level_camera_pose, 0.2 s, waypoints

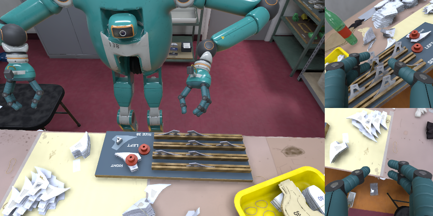R -496 529 500, -2 84 -54, -97 -14 -18, 33, tips 0 -26 145, 12 25 146, -12 25 147. L 91 527 463, -28 48 -83, -77 40 49, 34, tips 0 26 145, 12 -25 146, -12 -25 146. Base. Camera 716, -1 74 67, 100 1 0
R376632375498584446403486482033t500500500i500500500m500500500 L523632366472548417423540549034t500500500i500500500m500500500 B500500500

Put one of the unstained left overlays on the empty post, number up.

R376632375498584446403486482034 L526637369478555419416531544034
